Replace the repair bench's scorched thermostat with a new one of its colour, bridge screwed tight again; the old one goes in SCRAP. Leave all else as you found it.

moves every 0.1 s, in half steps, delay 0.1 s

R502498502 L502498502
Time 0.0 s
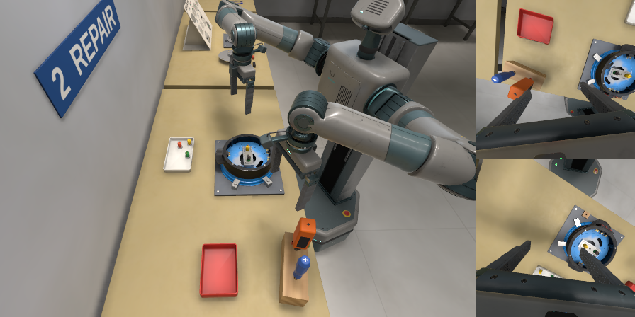C548 R508659469500600500540500409128e494604551 L539651358500600500459500591128e620598334

L501498504
L503498507 B502501500
L506498511 B504503500
L508498513 B505504500
L511500518 B507505500
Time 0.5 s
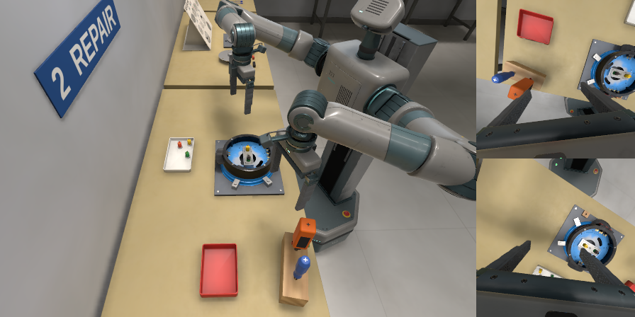C548 R507659468500600500540500409128e494604551 L539651358500600500459500591128e619597333

L514498525 B508506500
L518496529 B510508500
L519498532 B511508500
L521498534 B512509500
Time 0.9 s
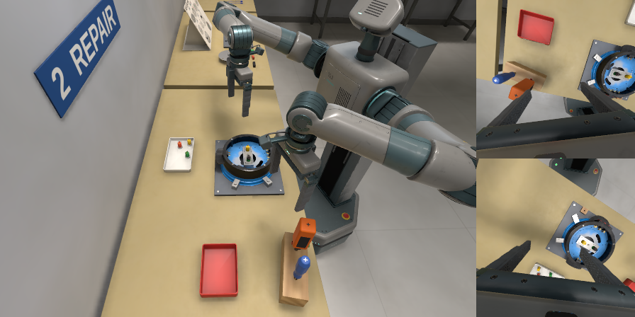C548 R505659464500600500540500409128e492604547 L539651357500600500459500591128e618597330

L520498538 B512509500
L522496540 B512510499
L524496540 B513509499
L524498540 B513510500
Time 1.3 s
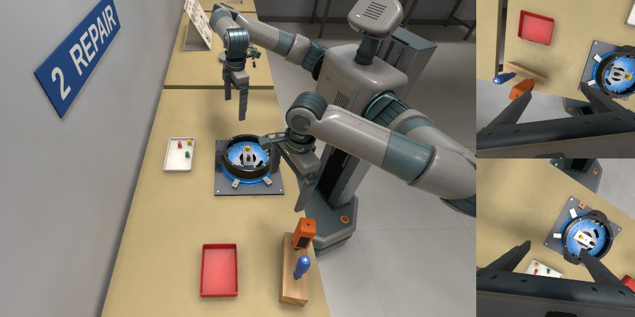C548 R502659458500600500540500408128e489604541 L538651357500600500460500591128e616597324

L522500540 B513509500
L522500538e501490504 B512509500
L522498538 B511508500
L520496536 B510508500
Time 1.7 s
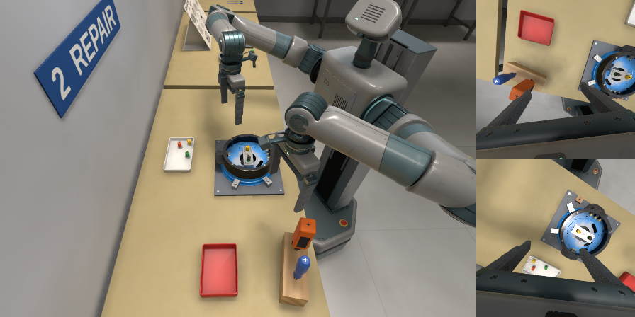C548 R498659452500600500540500409128e485604536 L538651356500600500459500591128e613596318

L519496533 B509507500
L516498529 B508506500
L512498524 B507505500
L509498520 B505504500
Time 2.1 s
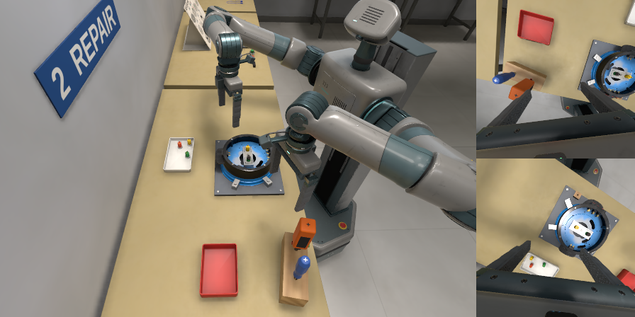C548 R496659448500600500540500408128e483604531 L539651357500600500459500591128e611594315

L508498513 B503502500
L507498509
hold
hold
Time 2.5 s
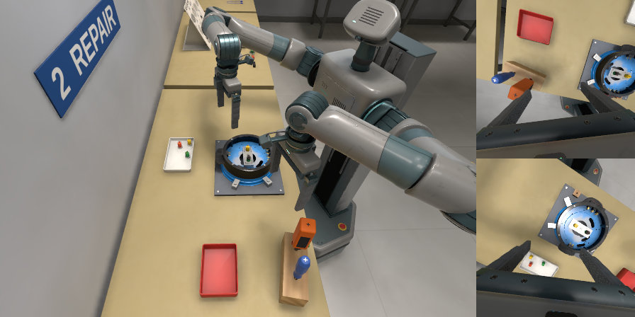C548 R495659447500600500540500408128e482604530 L539651358500600500460500591128e610594313

hold
hold
R503500505500504500500 L505492495500504502500
R506502511500512500493 L512484490499508506488
R509504520500522500500 L522468475498516512500
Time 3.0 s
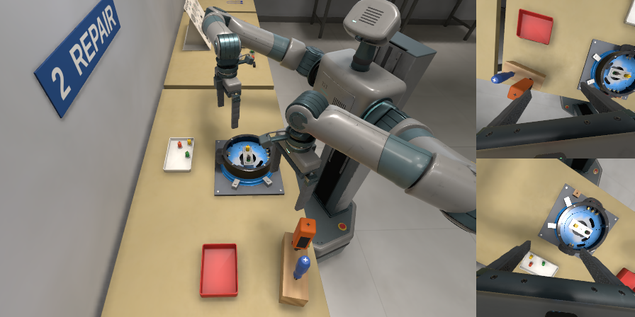C548 R495659447500600500540500408128e482604530 L539651358500600500460500592128e610594313

R514506529500534500494 L530454462497522518479
R516510537500542500500 L541440450496530524500
R518512541500548500493 L548438441495536530488
R517512543500552500500 L553450434495540532500
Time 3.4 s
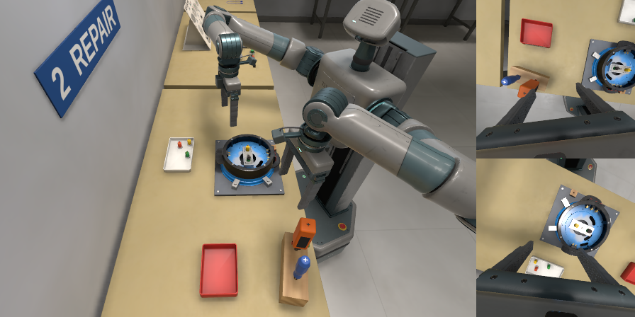C548 R497660451500600500526500403115e482604533 L543645353492600500470498595105e619596311

R519512546500554500494e509494544 L554470430495542532488e621566477
R519512546500554500500e511494544 L554504430495542532500
R519514546500554500494e511494544 L554530432495542532489
R519514546500554500500 L553546438495538530500
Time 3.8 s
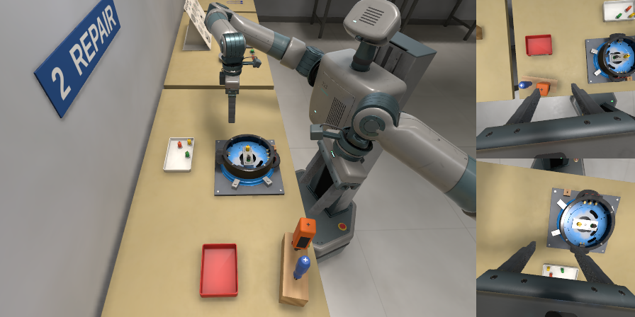C548 R499662457500600500498500400102e484603540 L550639342475597501492497600081e638606307

R519514546500554500494 L546550445495534528500
R519514546500554500500 L537542457496526522500
R519514546500554500493 L527532472497520516500
R519514546500554500500 L515518484
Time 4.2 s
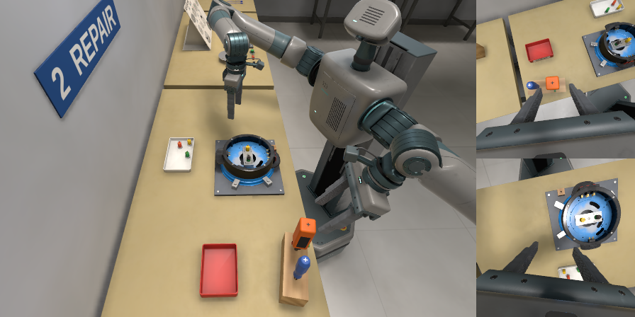C548 R502664464500600500469500405090e486603547 L558647332461592506511499599070e656622306

R519514548500554500494e515498543
R519514548500554500500e517496543
R519514548500554500494
R519512546500554498500
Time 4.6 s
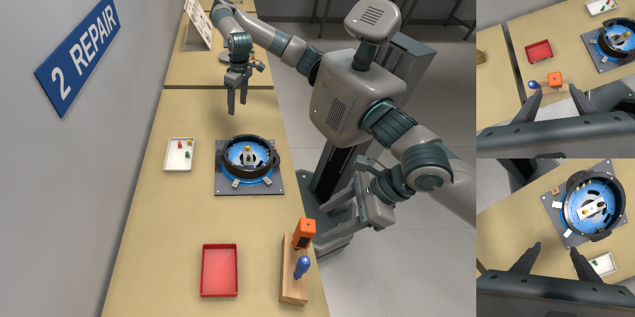C548 R505667471499600500443500418077e488603554 L559649330458590507516500599070e661626306

R519512546500554498493
R519514546500554500500
R519514546500554500494
R519514546500556500500e521500544
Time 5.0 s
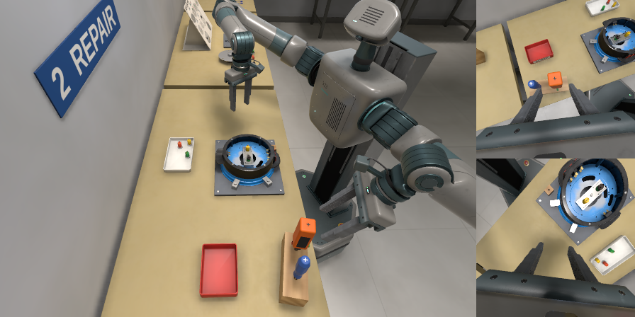C548 R508669477500600500422500438064e491603560 L559649330458590507516500599070e661627306

R519514546500556500494
R519512546500554500500
R519514546500554500494
R519512544500550500500
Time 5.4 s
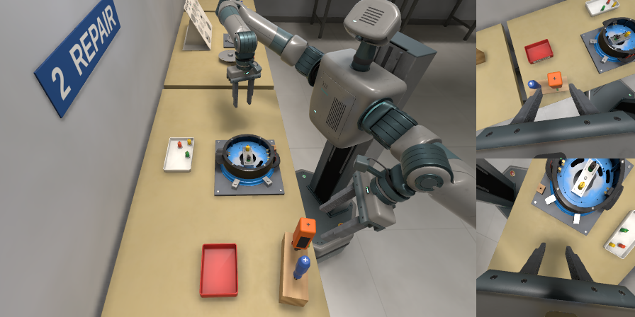C548 R510671484500600500407500463052e494603567 L559649330458591507516500599070e661627306

R518512539500548500500
R515510533500538500500
R510506524500528500500 L502498502
hold
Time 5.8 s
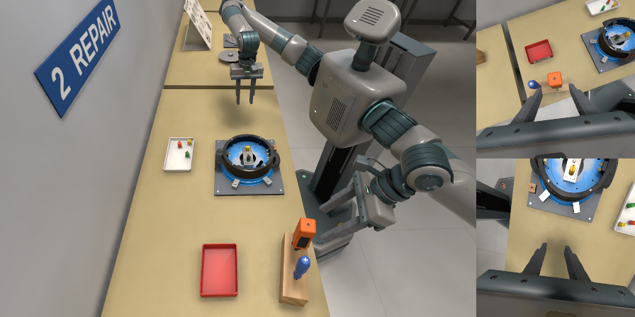C548 R513673490500600500401500489046e497605573 L559649330458591507516500599070e661627306

R503500509500508500500
hold
hold
hold
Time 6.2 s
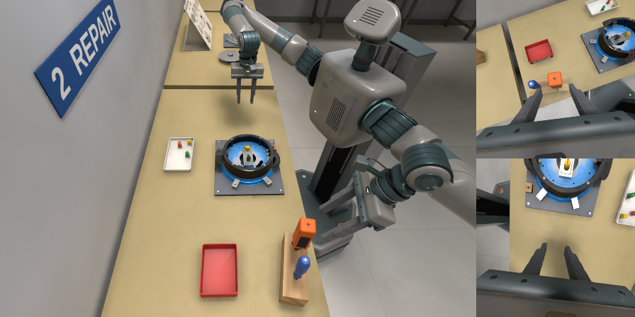C548 R513674492500600500400500496046e498606575 L559649330458591507516500599070e661627306

hold
hold
R502498502 L504496503
R504498503 L503496505
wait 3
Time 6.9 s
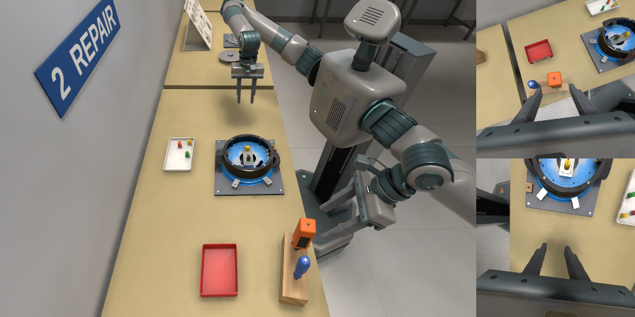C548 R514674492500600500400500496046e498606575 L560649330458591507516500599070e661627306

hold
L495508503
L489524504
L477552506
L464576508
L456596509
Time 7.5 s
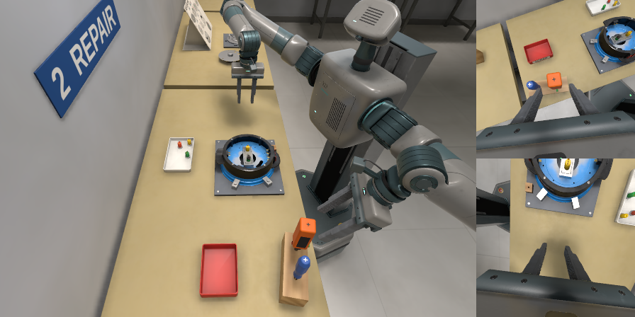C548 R514674492500600500400500496046e498606575 L558652331458591507516500599070e661627306

L454602511
L460594510
L466578509
L477554506
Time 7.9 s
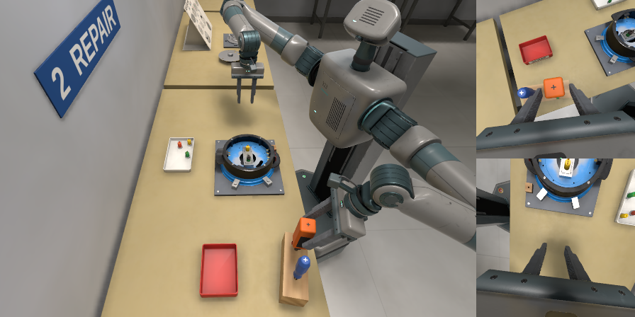C548 R514674492500600500400500496046e498606575 L551667332459591507516500599070e658629305

L485534506500500500500
hold
hold
hold
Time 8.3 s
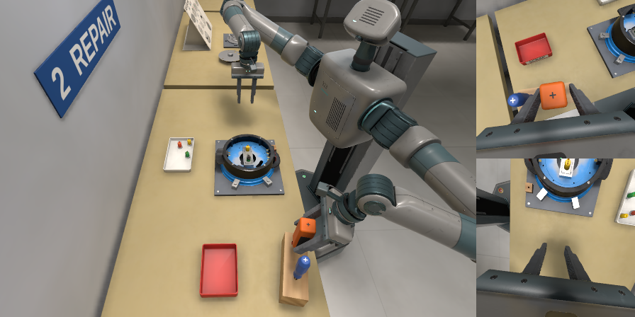C548 R514674492500600500400500496046e498606575 L548675333459591507516500599070e656629305

L500498502500500500460
L500498502500500500460
L500498500500500500460
L502498502500500500460
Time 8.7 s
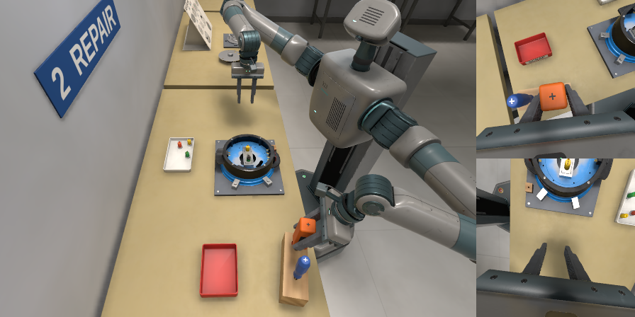C548 R514674492500600500400500496046e498606575 L548675333459591507516500599041e656629305

L502498502500500500490
L502498502500500500490
L502498502500500500490
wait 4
L502488502
L502474502
L502448502e490478500
L502422502500498500500
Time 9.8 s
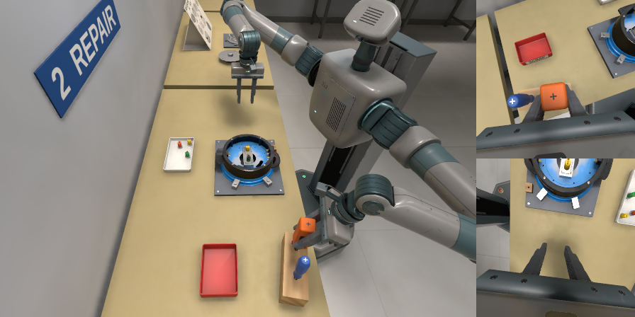C548 R514674492500600500400500496046e498606575 L548674333459591507516500599042e656629305

L502398502500496500500
L501382506500492500500
L495382519498488500500
L488394539498484500500
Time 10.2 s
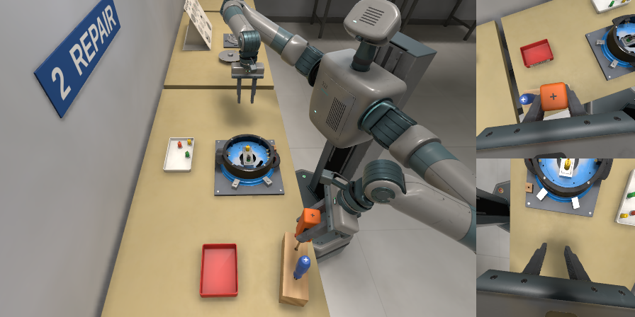C548 R514674492500600500400500496046e498606575 L548661333459591507515499599042e653624305

L477422567498480500500e439432502
L466450594500480502500e426428506
L459474617500478502500e411422510
L454488630500478500500e396416515
